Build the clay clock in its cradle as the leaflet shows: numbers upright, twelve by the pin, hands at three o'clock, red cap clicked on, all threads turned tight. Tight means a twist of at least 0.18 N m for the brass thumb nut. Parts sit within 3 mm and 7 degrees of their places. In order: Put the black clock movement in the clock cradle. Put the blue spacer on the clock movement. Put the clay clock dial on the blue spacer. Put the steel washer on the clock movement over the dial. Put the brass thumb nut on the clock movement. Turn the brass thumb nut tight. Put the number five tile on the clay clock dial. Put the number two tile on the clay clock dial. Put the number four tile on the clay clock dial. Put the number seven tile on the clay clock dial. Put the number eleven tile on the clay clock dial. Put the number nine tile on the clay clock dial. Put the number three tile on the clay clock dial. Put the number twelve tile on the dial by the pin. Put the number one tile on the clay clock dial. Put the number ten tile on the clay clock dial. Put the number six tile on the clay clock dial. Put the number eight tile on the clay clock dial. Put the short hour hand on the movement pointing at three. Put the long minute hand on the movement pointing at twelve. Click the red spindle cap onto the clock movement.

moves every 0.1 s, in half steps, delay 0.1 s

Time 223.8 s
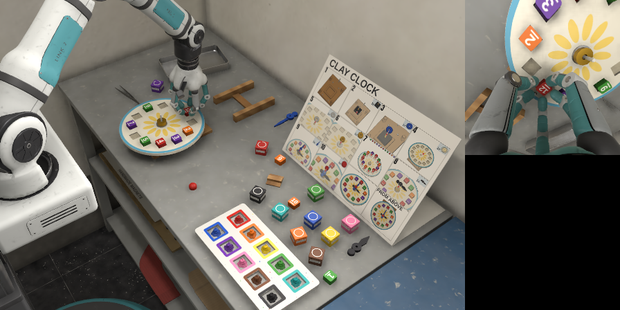C543 R458742571492600500456496590030t500476646i523492647m513519646r487519646l478493646e424609510

R549484416501492498500
R558494401501490498500
R561498395501490498500
R562498393500492497500
R562498393500492497500
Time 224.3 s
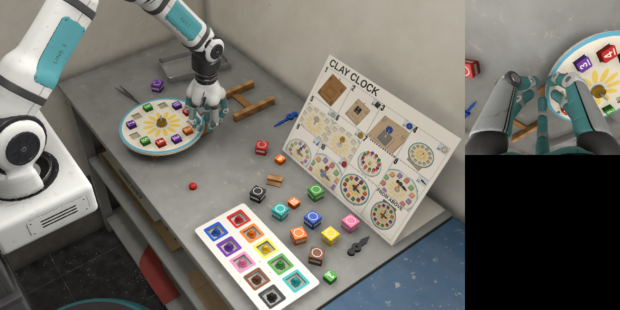C543 R473740547493600501449496586031t500476646i523492647m514519646r486519647l477492646e430602499

R561498395500490497500
R560498392500490497500
R562498393500490497500
R562500393500490497500
R561500395500490497500
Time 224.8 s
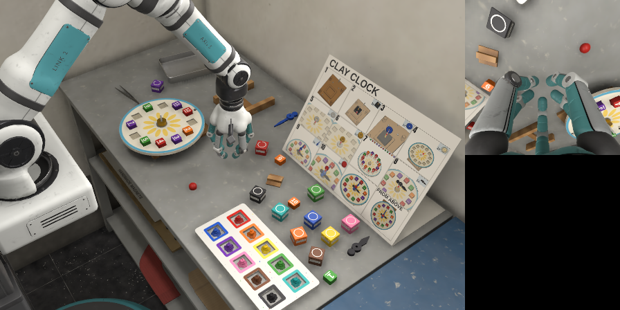C543 R490740519495600501442496581031t500476646i523492647m514519646r486519647l477492646e438599485

R561498395500490497500
R562498393498490499500
R562498393498492499500
R561498395500492497500
R561498395500490497500
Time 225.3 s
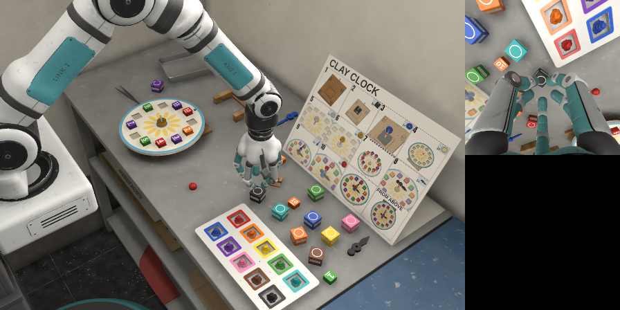C543 R507740491496600500435497576031t500476646i523492647m514519646r486519647l477492646e446599471

R561498395500490497500
R561500395500490497500
R561500395500490497500
R561498395500490497500
R559498396500492497500
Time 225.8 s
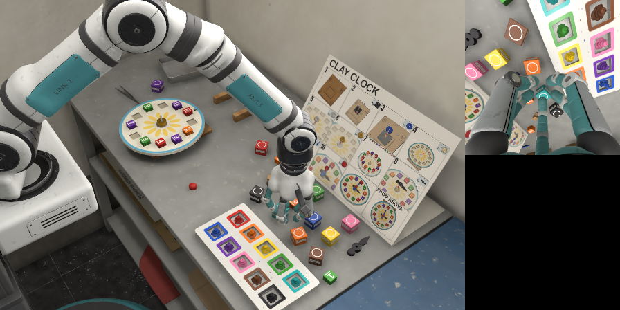C543 R524740463497600501428498569031t500476646i523492647m514519646r486519647l477492646e453604457

R557498400500492497500
R552498409500492497500
R545498421500492497500
R537498435497494498500
R530498447498496499500
